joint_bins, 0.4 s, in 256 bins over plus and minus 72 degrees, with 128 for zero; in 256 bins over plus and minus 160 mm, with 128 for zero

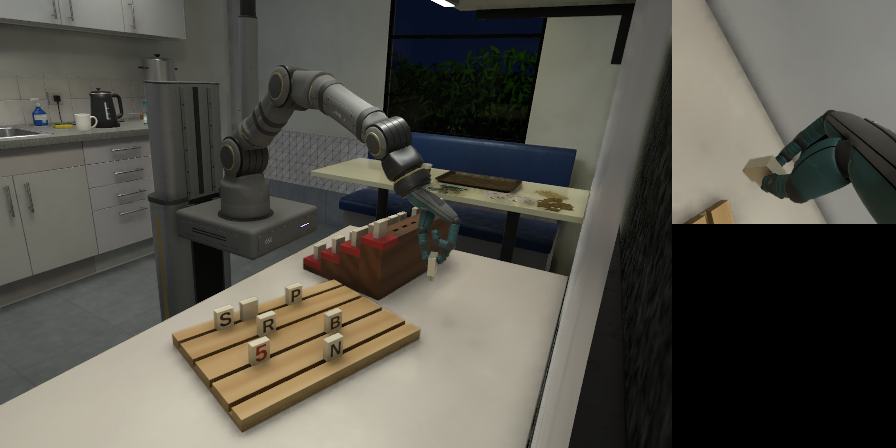R joints 12 41 -9 69 21 34 -43, 645 -162 991, 3 -21 -98, 99 14 0, 4, tips 12 27 105, 13 50 105, 6 37 60. Torso joints 549. Base. Camera 848 -833 1274, -49 81 -32, 85 52 4

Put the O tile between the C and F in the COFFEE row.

131 129 153 115 131 153 89 0 128 128 128 128 128 128 128 128 129 128 128 128 128
